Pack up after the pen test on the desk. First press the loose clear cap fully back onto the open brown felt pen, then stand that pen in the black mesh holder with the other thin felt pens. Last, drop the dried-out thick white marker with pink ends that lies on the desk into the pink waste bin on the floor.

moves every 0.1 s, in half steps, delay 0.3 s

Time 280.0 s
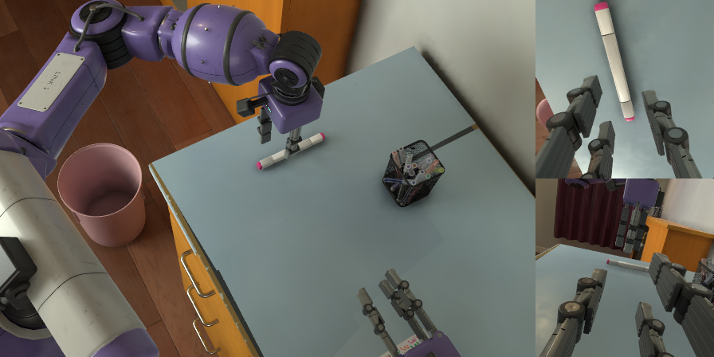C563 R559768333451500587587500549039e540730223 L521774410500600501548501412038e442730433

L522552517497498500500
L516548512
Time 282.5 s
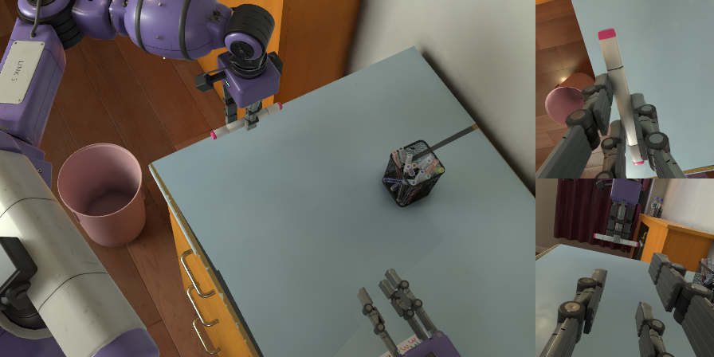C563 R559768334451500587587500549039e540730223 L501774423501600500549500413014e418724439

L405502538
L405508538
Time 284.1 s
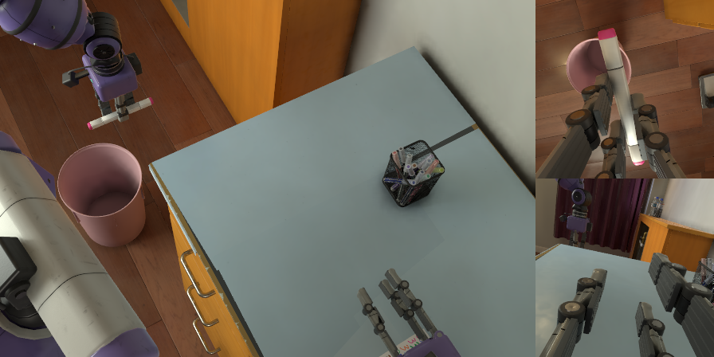C563 R559768333451500587587500549039e540730223 L434816450500600500549500413014e382691428

L455590518
L458590518
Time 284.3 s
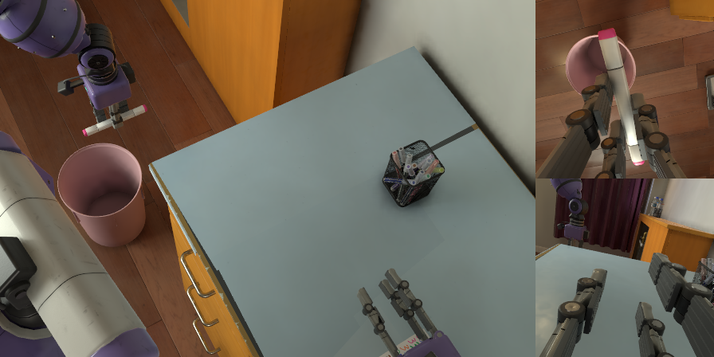C563 R559768334451500587587500549039e540730223 L429826451500600500549500413014e382697431

L459592516
L462592516
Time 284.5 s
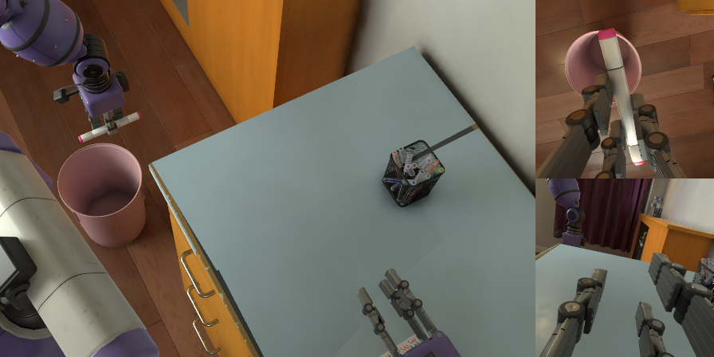C563 R559768334451500587587500549039e540730223 L424836453500600500549500413014e383704433

L466594514e509580505
L471596511e510584500
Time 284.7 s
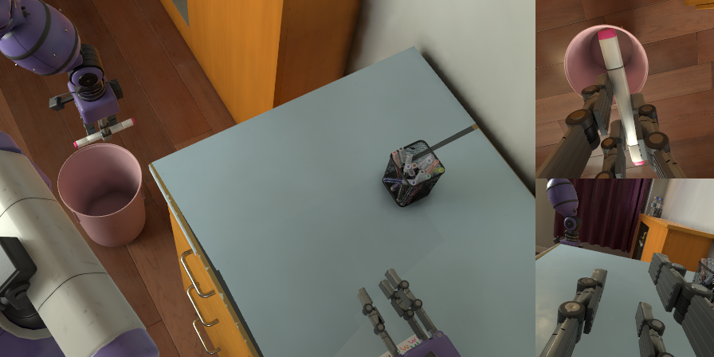C563 R559768333451500587587500549039e540730223 L419847455500600499549500413014e383712434

L480598510e509590495
L484600508e511596489
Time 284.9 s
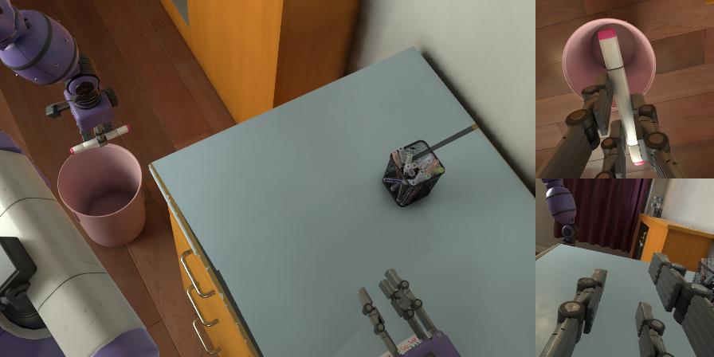C563 R559768334451500587587500549039e540730223 L415857457500600499549500413014e384721435

L492602507
L496602505
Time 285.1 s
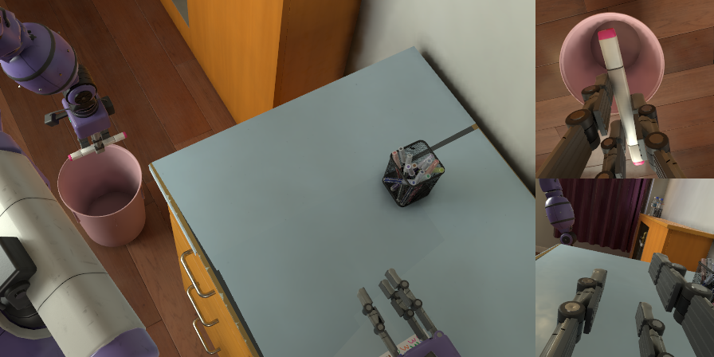C563 R559768334451500587587500549039e540730223 L412868458500600499549500413014e385730435

L499598502
L503584502
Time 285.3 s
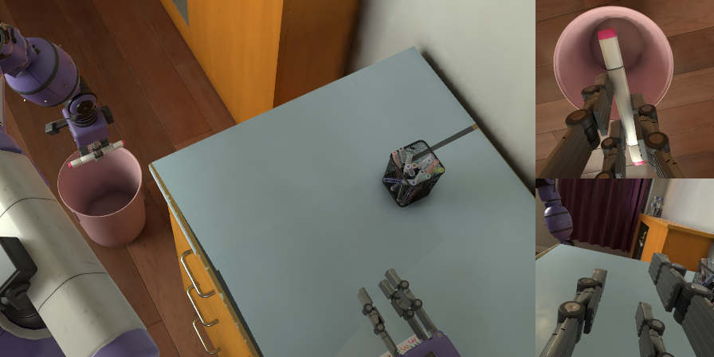C563 R559768334451500587587500549039e540730223 L410880459500600499549499413014e386741434

L503564502
L502534501
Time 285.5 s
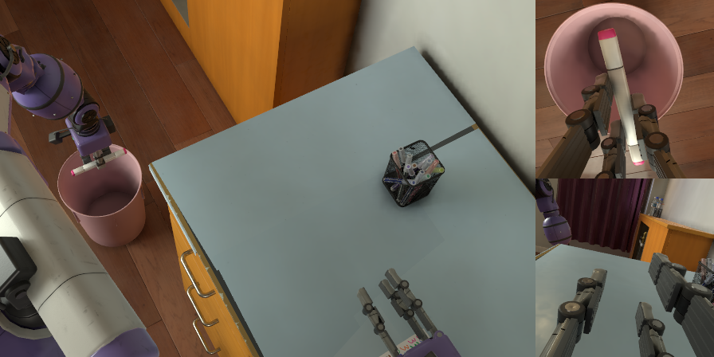C563 R559768334451500587587500549039e540730223 L409891459500600499549499413014e387754430

L502510501
hold
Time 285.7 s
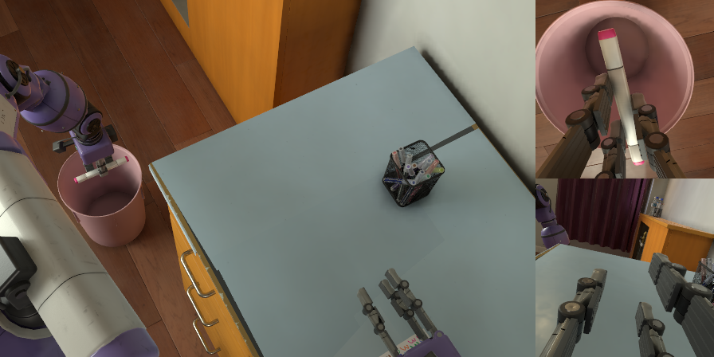C563 R559768334451500587587500549039e540730223 L409903460500600499549500413014e390769424

hold
L500500500500500500531
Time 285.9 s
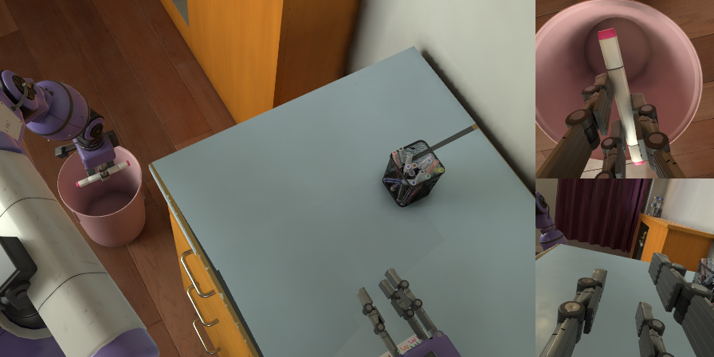C563 R559768334451500587587500549039e540730223 L409906460500600500549500413014e390770423

L500500500
hold
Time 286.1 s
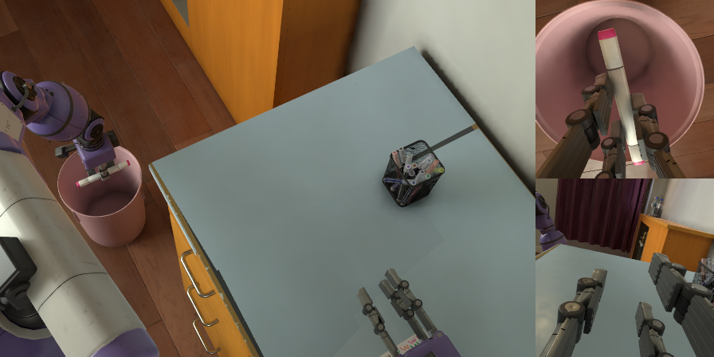C563 R559768333451500587587500549039e540730223 L409906460500600500549500413014e391770423

hold
hold
hold
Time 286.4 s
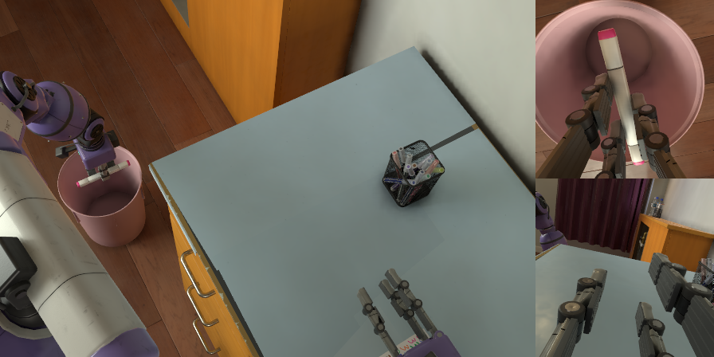C563 R559768334451500587587500549039e540730223 L409906460500600500549500413014e391770423

L500496500
L500472500
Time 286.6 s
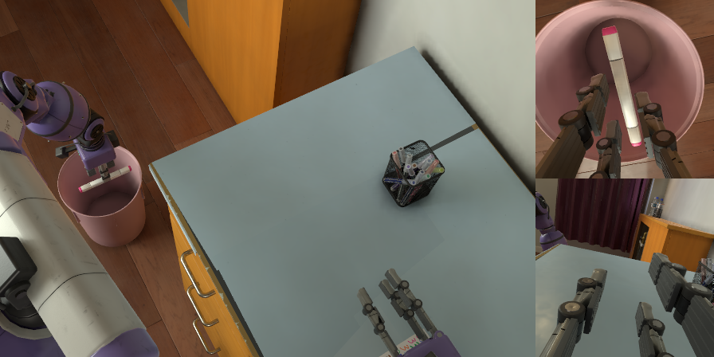C563 R559768334451500587587500549039e540730223 L409906460500600500549500413031e391770423

L500446500e488434531
L500426500e488412539
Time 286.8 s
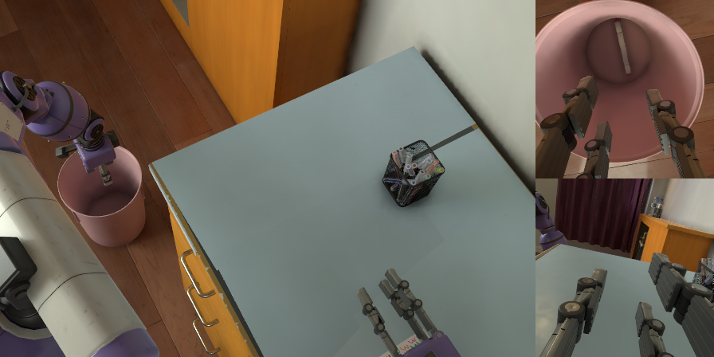C563 R559768334451500587587500549039e540730223 L409906460500600500549500413045e391770423

L500416500
L500412500
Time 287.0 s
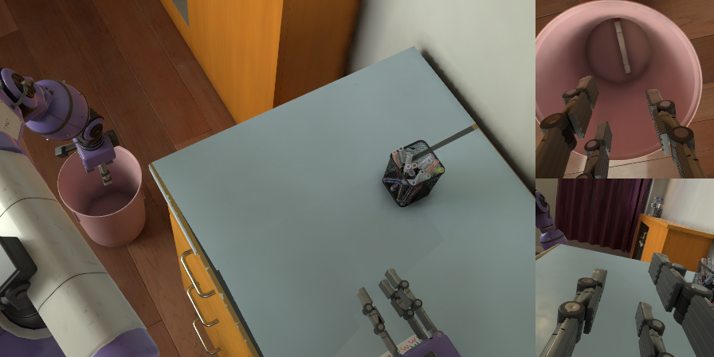C563 R559768334451500587587500549039e540730223 L409901460500600501549501413045e389762427

L500414500
L501428498
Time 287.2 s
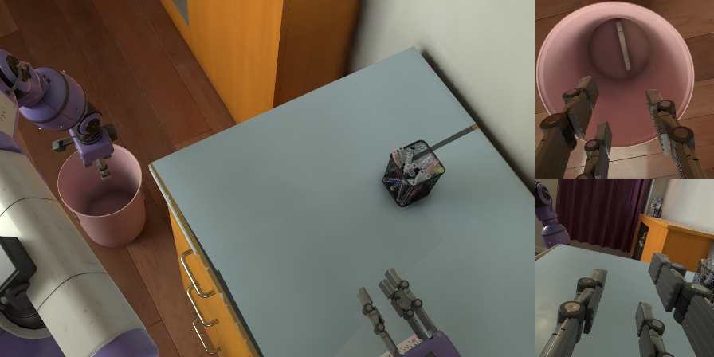C563 R559768334451500587587500549039e540730223 L409895460500600501549501413045e388757429

L501446498
L501470498
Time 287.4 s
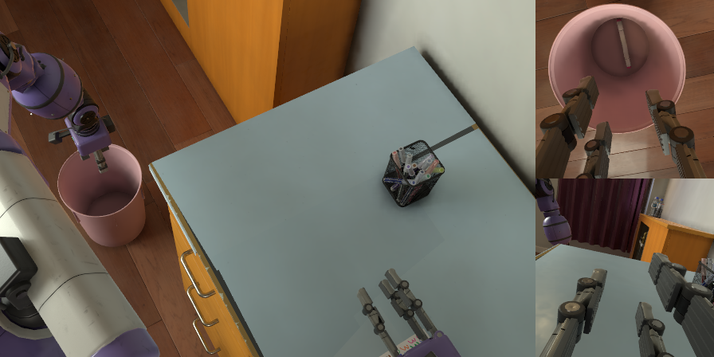C563 R559768334451500587587500549039e540730223 L409885460500600501549501413045e386747432

hold
hold
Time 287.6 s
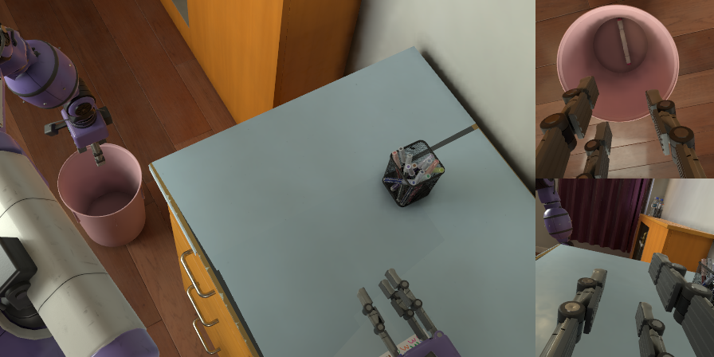C563 R559768333451500587587500549039e540730223 L409877460500600501549501413045e385738434

hold
L500500500
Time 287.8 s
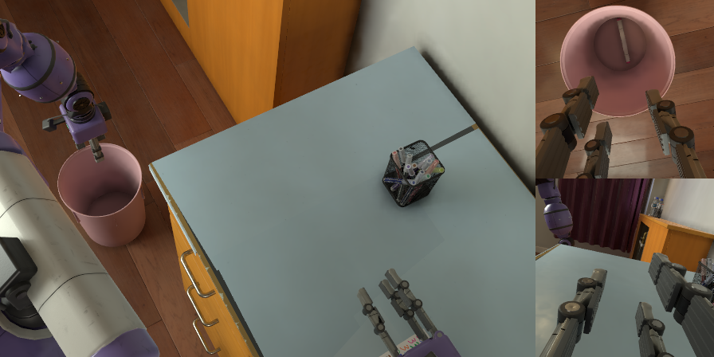C563 R559768333451500587587500549039e540730223 L409873460500600501549501413045e384735434

hold
hold
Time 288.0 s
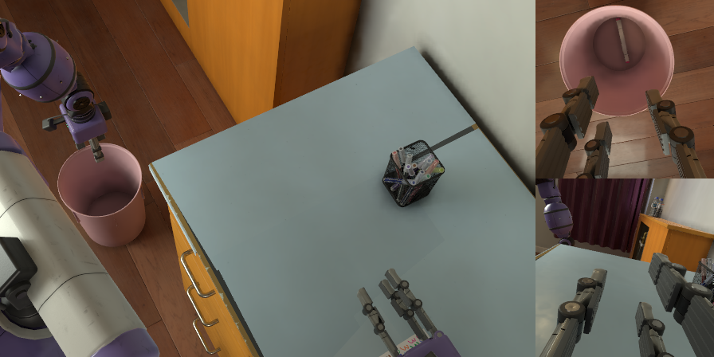C563 R559768334451500587587500549039e540730223 L409873460500600500549500413045e384735434

hold
hold
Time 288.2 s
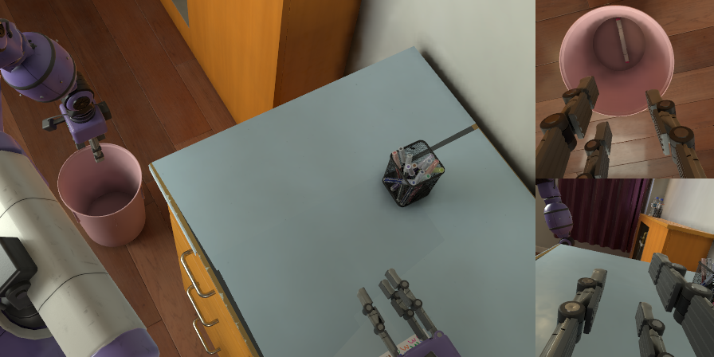C563 R559768334451500587587500549039e540730223 L409873460500600500549500413045e384735434

hold
hold
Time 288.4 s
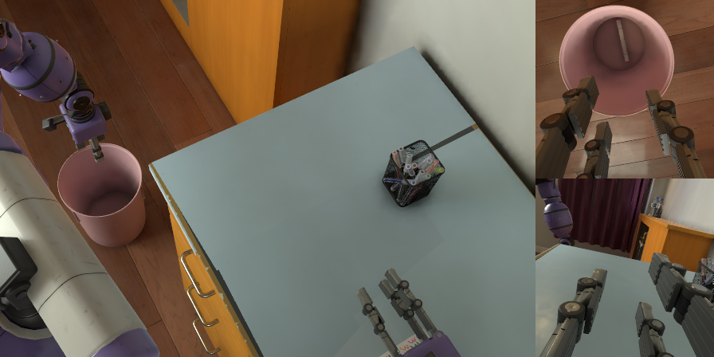C563 R559768334451500587587500549039e540730223 L409873460500600500549500413045e384735434

hold
hold
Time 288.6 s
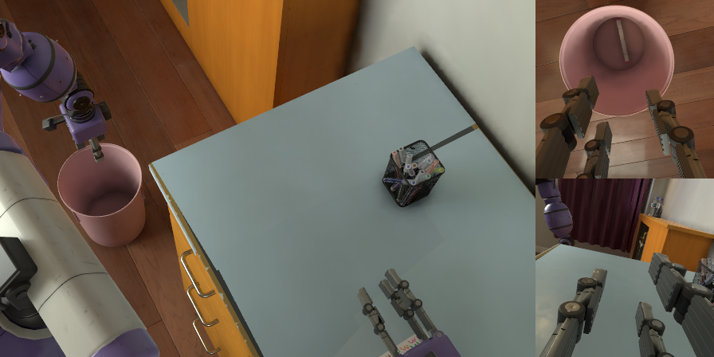C563 R559768334451500587587500549039e540730223 L409873460500600500549500413045e384735434

hold
hold
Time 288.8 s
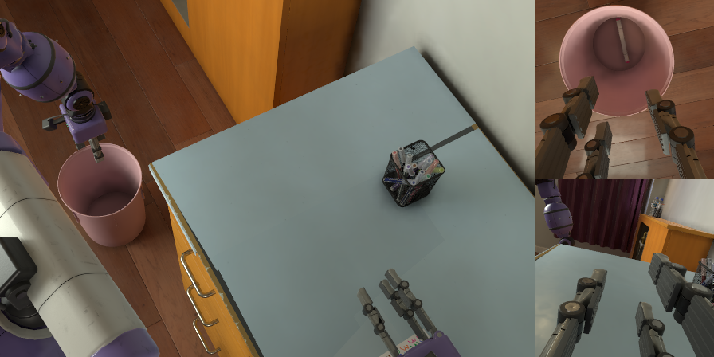C563 R559768334451500587587500549039e540730223 L409873460500600500549500413045e384735434

done
